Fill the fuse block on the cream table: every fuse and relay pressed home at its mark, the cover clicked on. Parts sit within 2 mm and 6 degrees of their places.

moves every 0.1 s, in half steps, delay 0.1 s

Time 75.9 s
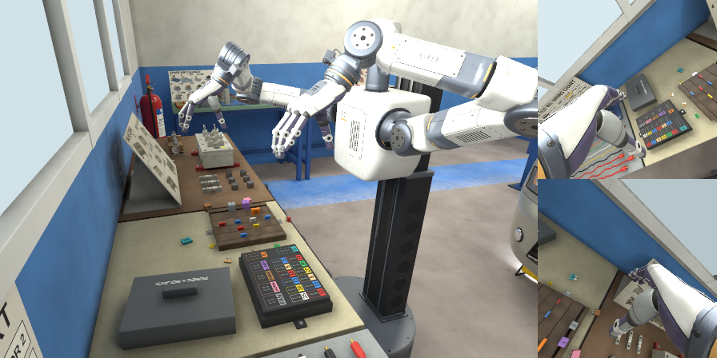C523 R456560503500600500404500472096t515488623i521606624m504606625r487607622l472604602e487545587 L522550419500600500596500528096t515512623i521394624m504394625r487393622l472396602e620524396

hold
Lm500502500
Li498500500m500519499r500511501l500502501
Li496500500m500544485r500542494l502524507
Li495500500m501555462r502563467l506554496
Lm502540457r503550448l507561468
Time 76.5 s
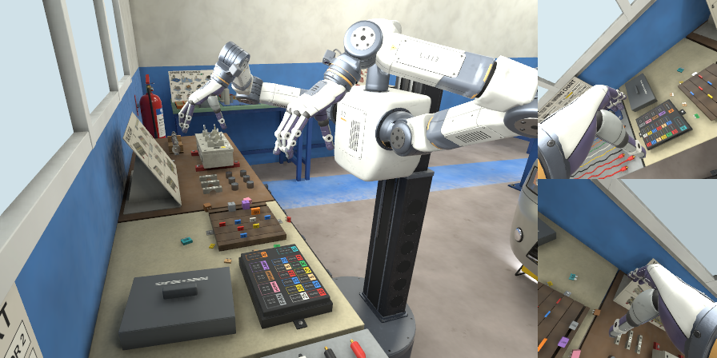C523 R456560503500600500404500472096t515488623i521606624m504606625r487607622l472604602e487545587 L522550419500600500596500528080t515512623i517394624m504440609r488438613l474424609e620524396

Li498500500m502517469l505538455
Lm501504488l501511465
Lm500501494l500500486
Lm500500495r500500495l501500495
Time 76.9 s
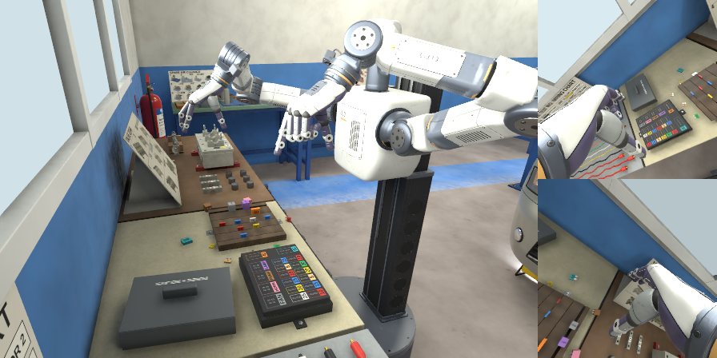C523 R456560503500600500404500472096t515488623i521606624m504606625r487607622l472604602e487545587 L522550419500600500596500528072t515512623i515395624m506456578r490460571l478462563e620524396

R500496500 L500496500l501499497
R500488500e500488500 L500488500r500500498l501500498e500488500
R500474500e500474500 L500474500r500500499l500499499e500474500
R500460500e500462500 L500462500e500462500
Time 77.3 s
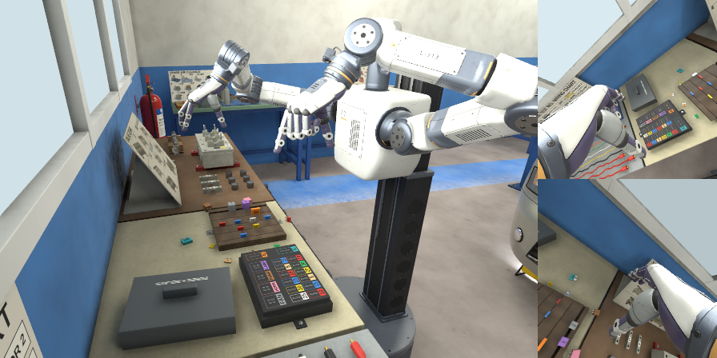C523 R455558503500600500404500472096t515488623i521606624m504606625r487607622l472604602e487542587 L522547419500600500596500528072t515512623i515394624m506456574r490460567l479462560e620521396

R500450500e500454498 L500450500e500454502
R500448500e500452498 L500446500e500452502
R500454500e500454500 L500454500e500456500
R500454500e500454500 L500456500e500454500
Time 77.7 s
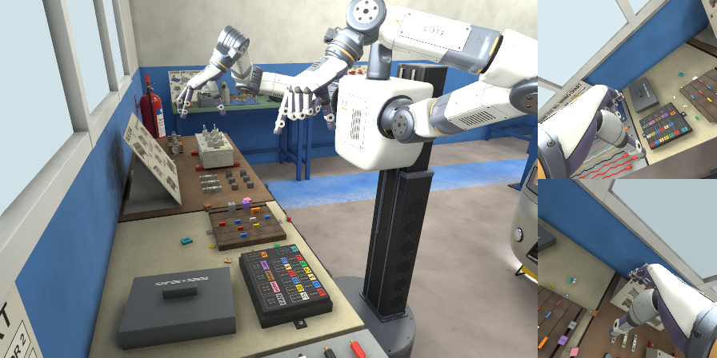C523 R456547503500600500404500472096t515488623i521606624m504606625r487607622l472604602e487533586 L522537419500600499596500528072t515512623i515394624m506456574r490460566l479461560e620512396

R500456500e500454500 L500458500e500454500
R500456500e500456500 L500456500e500456500
R500456500e500456500 L500456500e500456500
R500456500e500456500 L500456500e500456500
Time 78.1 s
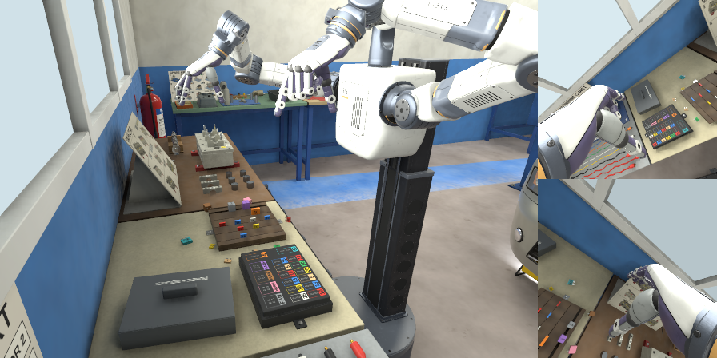C523 R456538503500600500404500472096t515488623i521606624m504606625r487607622l472604602e487523586 L522528419500600500596500528072t515512623i515394624m506456574r490460566l479461560e620502396

R500454500e500456500 L500454500e500454500
R500454500e500454500 L500454500e500454500
R500456500e500454500 L500456500e500456500
R500458500e500456500 L500458500e500458500
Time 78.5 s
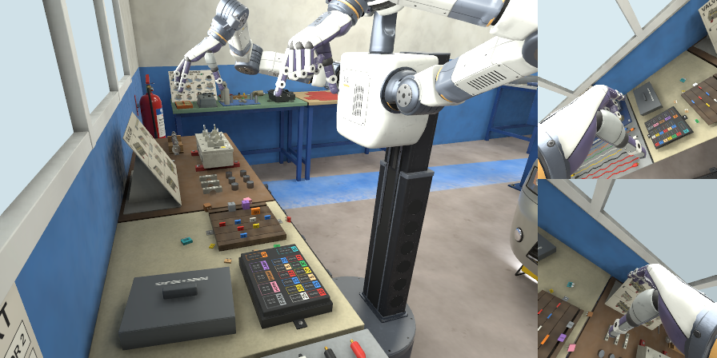C523 R456529503500600500404500472096t515488623i521606624m504606625r487607622l472604602e487514586 L522518419500600500596500528072t515512623i515394624m506456574r490460566l479461560e620493397

R500460500e500460500 L500460500e500460500
R500464500e500462502 L500464500e500462498
R500472500e499466504 L500472500e501466496
R500484500 L500484500e501480496
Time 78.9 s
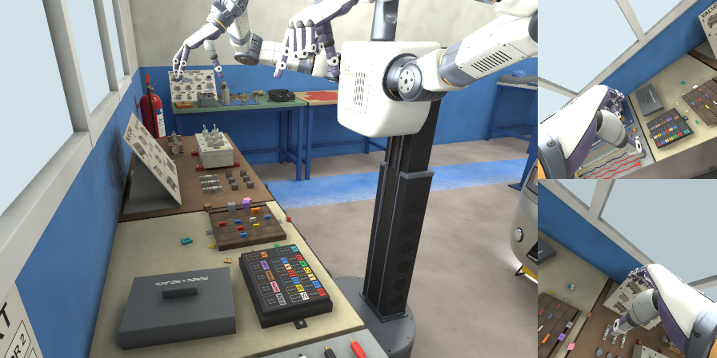C523 R456521503500600500404500472096t515488623i521606624m504606625r487607622l472604602e487506587 L522511419500600500596500528072t515512623i515394624m506456574r490460566l479461560e620485396

R500496500
hold
hold
hold
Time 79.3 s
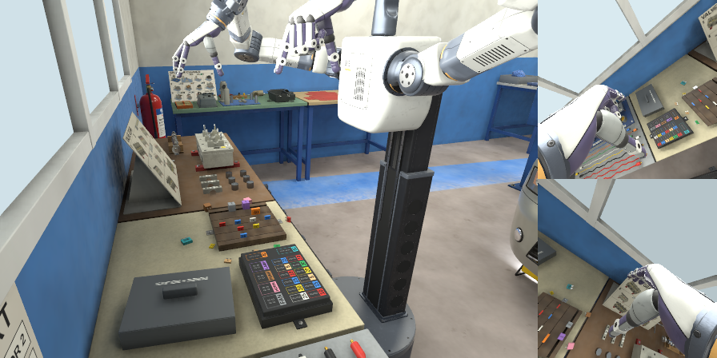C523 R455521503500600500404500472096t515488623i521606624m504606625r487607622l472604602e487505587 L522510419500600500596500528072t515512623i515394624m506456574r490460566l479461560e620484396

hold
B500498499
B500489495
B500475487
B500460479
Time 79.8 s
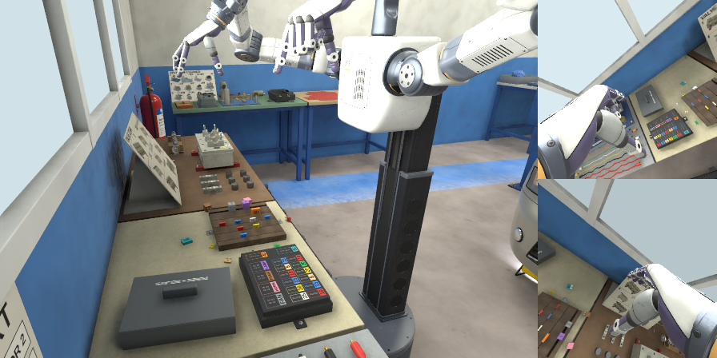C523 R455520506500600501404500473096t515488623i521606624m504606625r487607622l472604602e486505594 L521511422500600500596500527072t515512623i515394624m506456574r490460566l479461560e616484400

B501451475
B502449474
B503454477
B503467483
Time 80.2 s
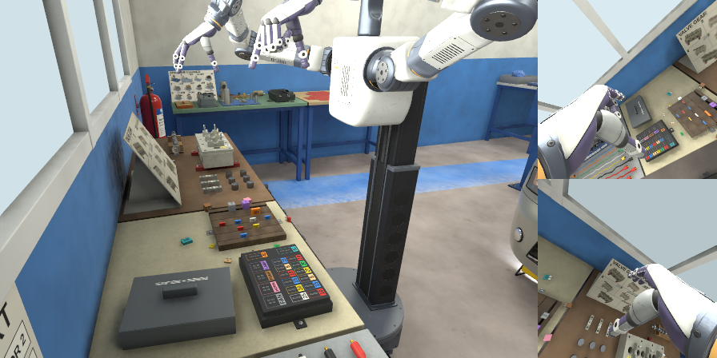C523 R446521541500600499402500480096t515488623i521606624m504606625r487607622l472604602e485505623 L506510451500600499598500520072t515512623i515394624m506456574r490460566l479461560e600484420

B501484492
hold
hold
hold
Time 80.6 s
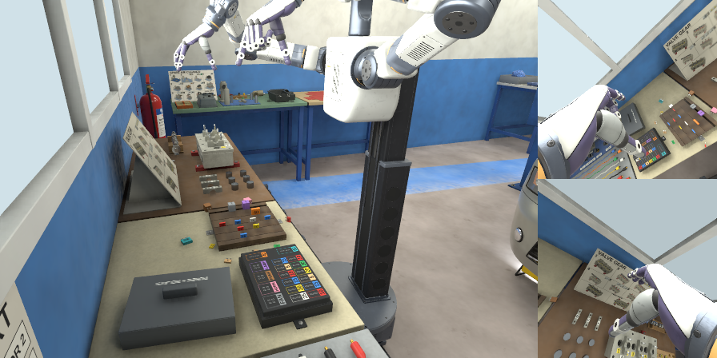C523 R445521549500600500402500482096t515488623i521606624m504606625r487607622l472604602e485505628 L502510458500600499598500518072t515512623i515394624m506456574r490460566l479461560e597484424

hold
hold
hold
hold
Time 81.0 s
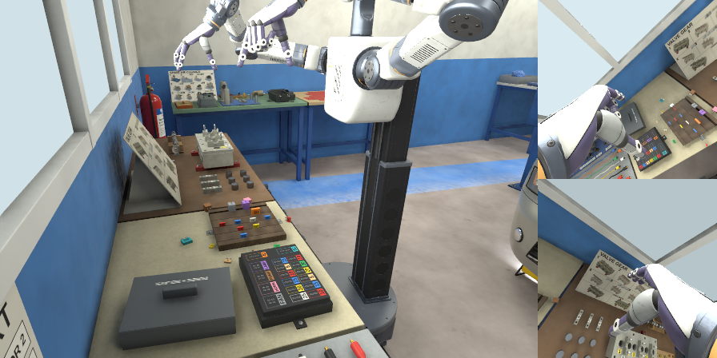C523 R445521549500600500402500482096t515488623i521606624m504606625r487607622l472604602e485505628 L502510458500600499598500518072t515512623i515394624m506456574r490460566l479461560e597484424

hold
hold
hold
L500520502t500492502i500507502
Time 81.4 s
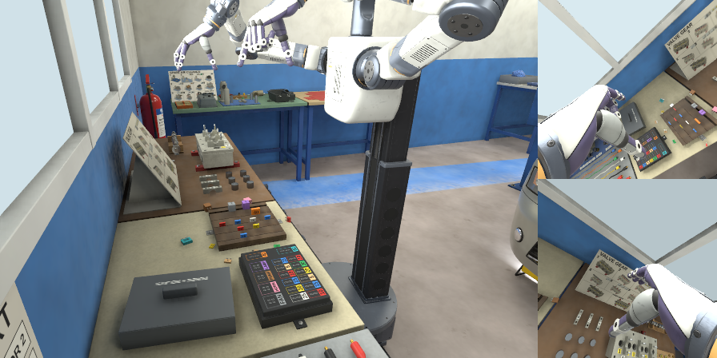C523 R445521548500600500402500482096t515488623i521606624m504606625r487607622l472604602e485505628 L502510457500600500598500518072t515512623i515394624m506456574r490460566l479461560e597484424

L502544500t500488501i500511501
L505568497t500488501i500513501
L505584495t500489500i500512500
L505602495500502500500t500489500i500512500
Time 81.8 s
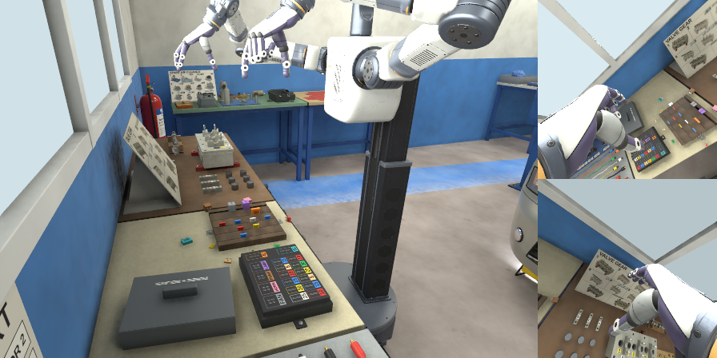C523 R445521548500600500402500482096t515488623i521606624m504606625r487607622l472604602e485505628 L503520458500600500598500518053t515500625i515408625m506456574r490460566l479461560e597493421

L505618495t500489500i500512500
L505626495t500489500i500512500
L507630496t500490500i500512500
L507632496500502500500t500491500i500505500e500650498
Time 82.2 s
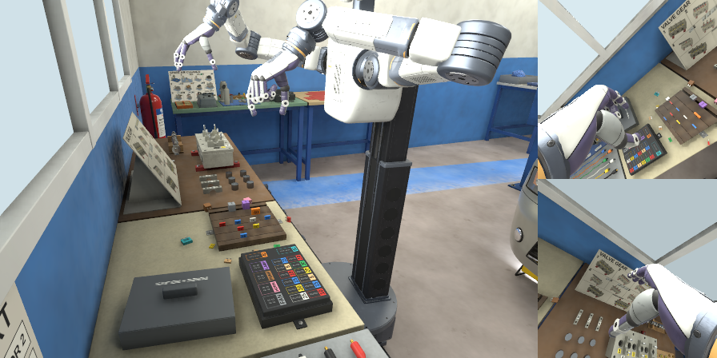C523 R445521548500600500402500482096t515488623i521606624m504606625r487607622l472604602e485505628 L504545456500600500599500517032t515486625i515423626m506456574r490460566l479461560e597516416

L507632498t500491500i500505500
L507632496t500493499i500511498r500499499l500500499
L509630498t500498500i500503500r500499500
L509630496t501488497i501511497m500500499r500500499
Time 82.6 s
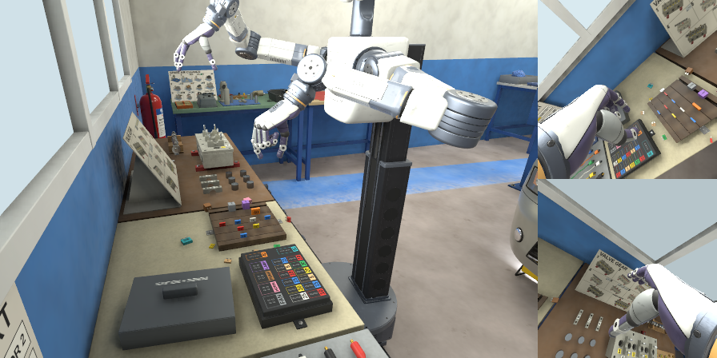C523 R445521548500600500402500482096t515488623i521606624m504606625r487607622l472604602e485505628 L505572456500600500599500516016t515476624i516433625m506456574r490460566l479461559e602543420

L507630496500502500500t499500500i500496501m500500501r500500501
L507624496i499496501m500500501e528550527
L505616495t499506501l500500501
L505604495
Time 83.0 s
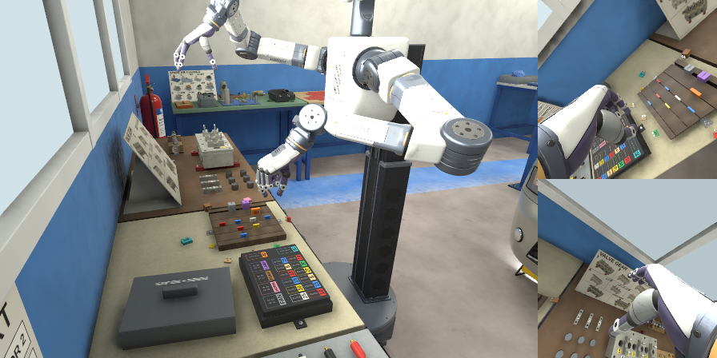C523 R445521548500600500402500482096t515488623i521606624m504606625r487607622l472604602e485505628 L507599455500600500599500515016t515475624i515431625m506456574r490460566l479461559e608555426

L505594497
L507580496r500500499
L510570494
L513552491
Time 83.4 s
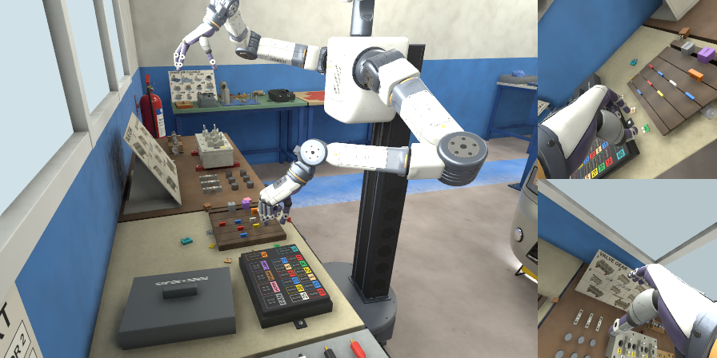C523 R445521548500600500402500482096t515488623i521606624m504606625r487607622l472604602e485505628 L508617454500600500599500515018t515476624i515431626m506456575r490460566l479461560e611563431

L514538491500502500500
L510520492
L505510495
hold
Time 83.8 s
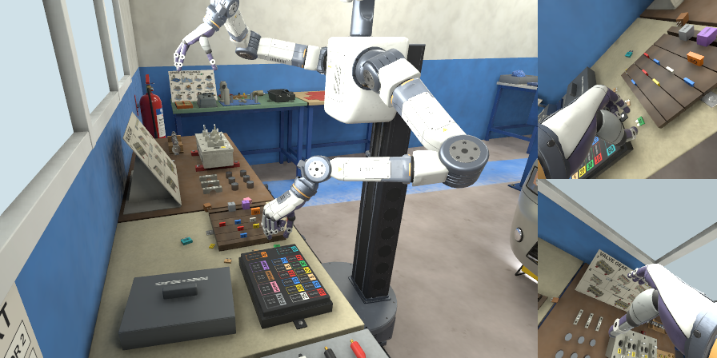C523 R445521548500600500402500482096t515488623i521606624m504606625r487607622l472604602e485505628 L510624452500600500599500514018t515477624i515431626m506456575r490460566l479461560e613563432

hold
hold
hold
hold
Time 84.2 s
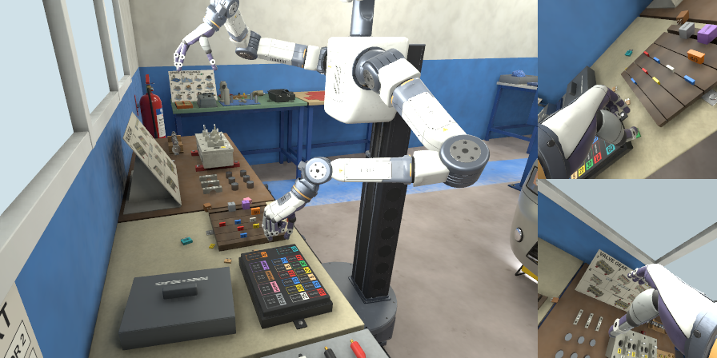C523 R445521548500600500402500482096t515488623i521606624m504606625r487607622l472604602e485505628 L510624452500600500599500514018t515477624i515431626m506456575r490460566l479461560e613563432

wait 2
L489484502500482500500t501496500i501505499l500500499
L477470503500464500500t502482496i503518495m500500498r500500498l500500498
L454472503498450500500t501494499i501507499m500500499r499500500l500500499
L437484505498442500500t502482494i502517494m500500498r500500498l501500498
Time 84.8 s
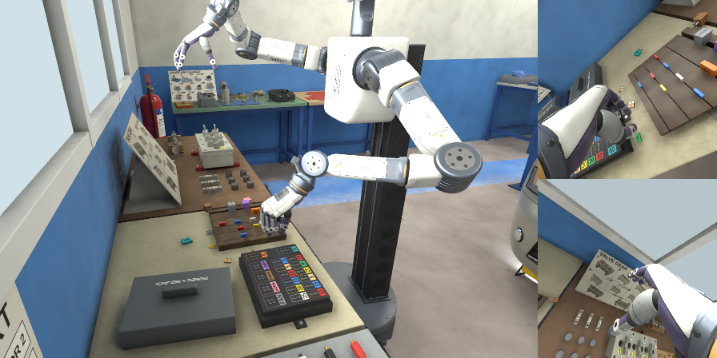C523 R445520548500600500402500482096t515488623i521606624m504606625r487607622l472604602e485505628 L506620452500600500594500535001t516465622i517443623m506456573r490460565l478461559e609573437

L425492505498438500500t499507502i498491502m500500501r500500501l501500501
L422498506500436500500i498490503
L422500506500436498500i498488504
L422500506499436498500
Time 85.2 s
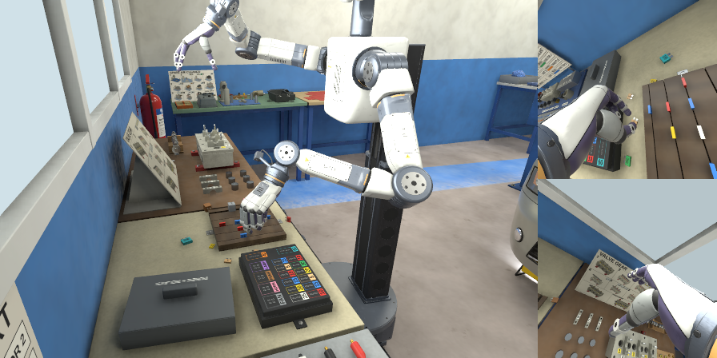C523 R445521548500600500402500482096t515488623i521606624m504606625r487607622l472604602e485505628 L490619453500600501569499573010t515471624i515435625m506456574r490460566l479461559e587590452

L422502506498434500500
L424508506498436500500
L429514505498438500500e388500564
L435518505498444500500
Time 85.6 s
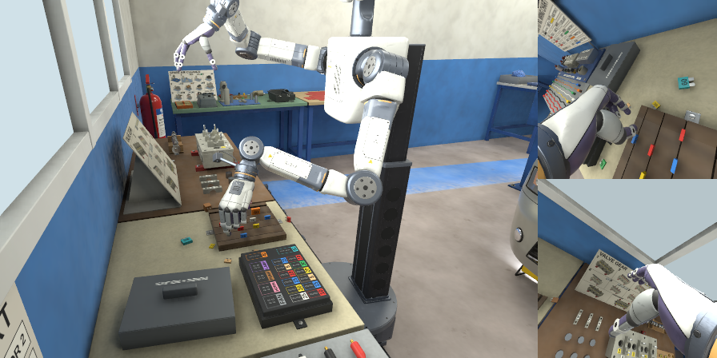C523 R445521548500600500402500482096t515488623i521606624m504606625r487607622l472604602e485505628 L475621455500600501529499596012t515472624i515435626m506456574r490460566l479461559e562594467

L450518504498454500500
L464518504498466500500
L479512501498480500500
L490506500500490500500
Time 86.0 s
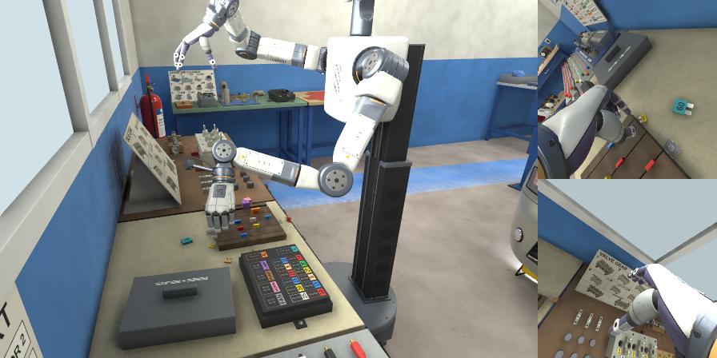C523 R445521548500600500402500482096t515488623i521606624m504606625r487607622l472604602e485505628 L466624455501600500504500600012t515472624i515435626m506456574r490460566l479461559e549592475

hold
hold
hold
L500502500
hold
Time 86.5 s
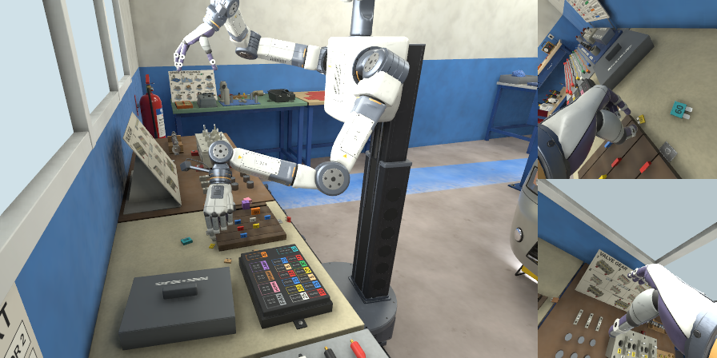C523 R445521548500600500402500482096t515488623i521606624m504606625r487607622l472604602e485505628 L466624455500600500502500600012t515472624i515435626m506456574r490460566l479461559e548591475

hold
hold
L485504501500512500500
L470512503500522500500
L477522503500524500500
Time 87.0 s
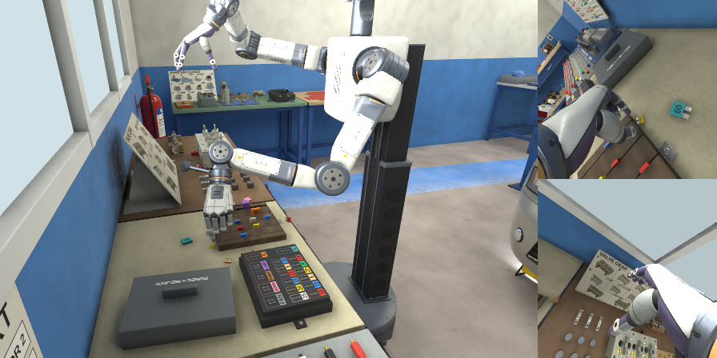C523 R445521548500600500402500482096t515488623i521606624m504606625r487607622l472604602e485505628 L464625456501600500508500600012t515472624i515435626m506456574r490460566l479461559e548591475

L490530500500520502500
L500528500500512502500
L502520500
L500510500
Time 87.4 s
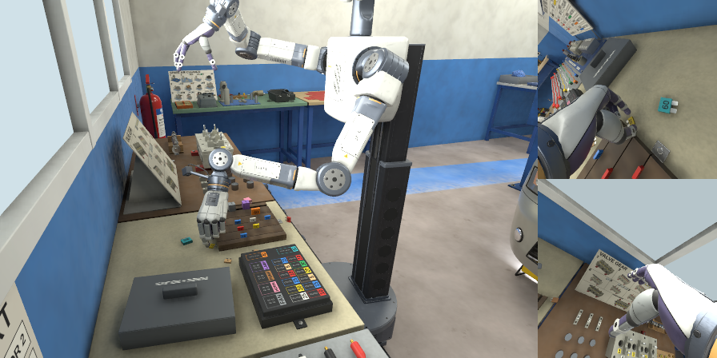C523 R445521548500600500402500482096t515488623i521606624m504606625r487607622l472604602e485505628 L462630456500600500519500598012t515472624i515435626m506456574r490460566l479461559e550592474

hold
hold
Lt500495500i500505500
hold
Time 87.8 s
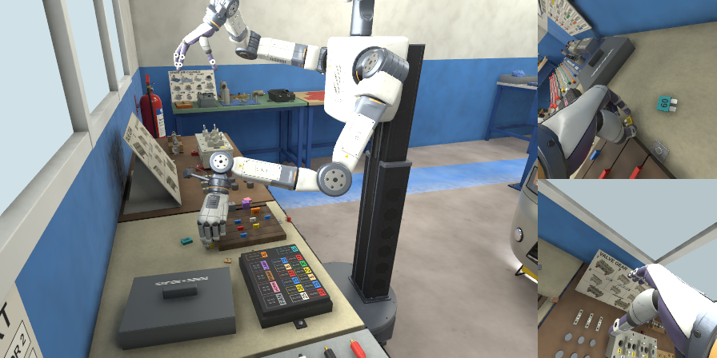C523 R445521548500600500402500482096t515488623i521606624m504606625r487607622l472604602e485505628 L462631456500600500519500598011t515471624i515435626m506456574r490460566l479461559e550592474

Li500506500
Lt500496500i501506500
Li501506500
Lt500496500i500501499
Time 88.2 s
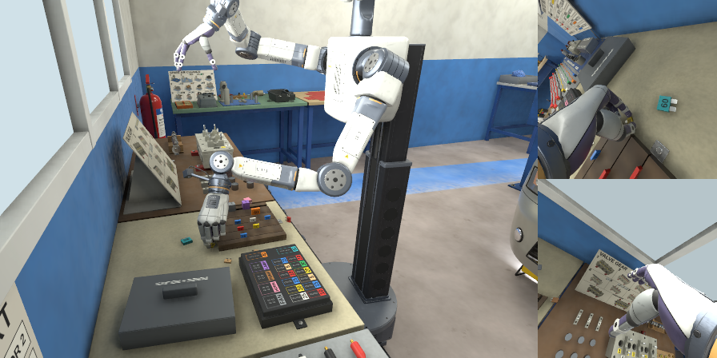C523 R445521548500600500402500482096t515488623i521606624m504606625r487607622l472604602e485505628 L462631456500600500519500598002t515466624i516442626m506456574r490460566l479461559e550592474

Lt500496500i500500499
Lt500495500
L500502500t500496500
Lt500496500i500499500
